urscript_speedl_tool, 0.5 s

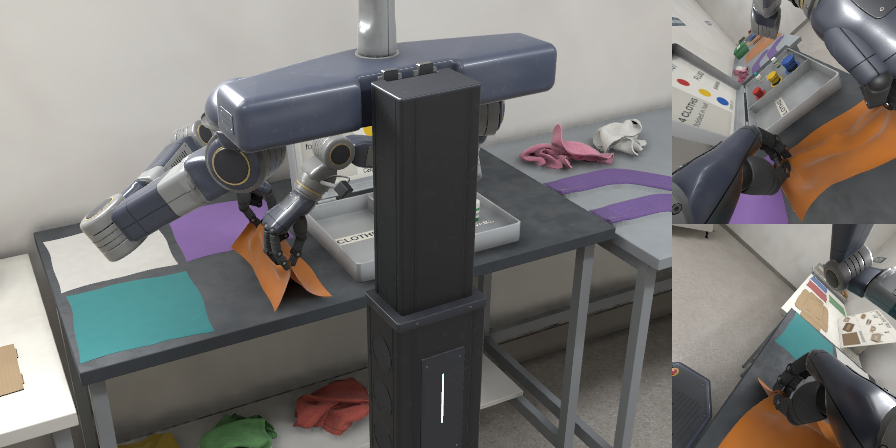R -123 835 1503, 0 100 0, -90 0 -43, 0, tips 16 40 123, 24 55 125, 6 53 125, -10 44 56, -22 42 51. L -200 836 1669, -1 100 -1, -90 -1 -43, 0, tips 17 -53 119, 24 -67 125, 6 -65 124, -10 -43 56, -22 -41 51. Base. Camera 924, -2 45 89, 100 3 0

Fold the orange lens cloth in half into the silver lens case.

speedl(in_tool([0.000, -0.010, -0.062, 0.00, 0.00, 0.00]), a=5) # right
rq_move(255) # right
set_thumb([0.000, 0.000, 0.000]) # right
set_index([0.000, 0.000, 0.000]) # right
set_middle([0.000, 0.000, 0.000]) # right
set_ring([0.000, 0.000, 0.000]) # right
set_little([0.000, 0.000, 0.000]) # right
speedl(in_tool([0.000, 0.001, -0.061, 0.00, 0.00, 0.00]), a=5) # left
rq_move(255) # left
set_thumb([0.000, 0.000, 0.000]) # left
set_index([0.000, 0.000, 0.000]) # left
set_middle([0.000, 0.000, 0.000]) # left
set_ring([0.000, 0.000, 0.000]) # left
set_little([0.000, 0.000, 0.000]) # left
set_base([0.000, 0.000, 0.000])
